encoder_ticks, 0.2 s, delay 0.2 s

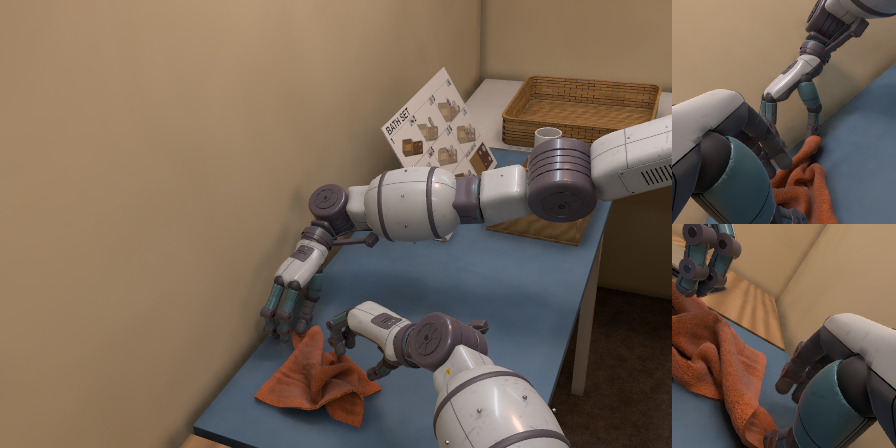R joints 80 3 -25 23 87 -71 -91, 919 11 835, 7 42 -90, 16 89 43, 40, tips 21 28 153, 30 88 155, 6 88 154. L joints 53 42 -53 110 8 -43 48, 746 86 876, 43 -17 -89, -82 33 -46, 45, tips 22 -23 154, 30 -89 155, 6 -89 155. Torso joints 500. Camera 343 943 1693, 38 -77 -50, -91 -40 -8
2953,2086,1763,2313,3040,1237,1016,40,21,28,153,30,88,155,6,88,154,2646,2526,1446,3295,2143,1564,2589,45,22,-23,154,30,-89,155,6,-89,155,500

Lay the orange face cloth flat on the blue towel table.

2955,2083,1765,2300,3043,1237,1007,44,21,24,153,31,88,155,6,89,154,2763,2505,1418,3226,2306,1420,2552,42,21,-26,154,30,-89,154,6,-89,155,501
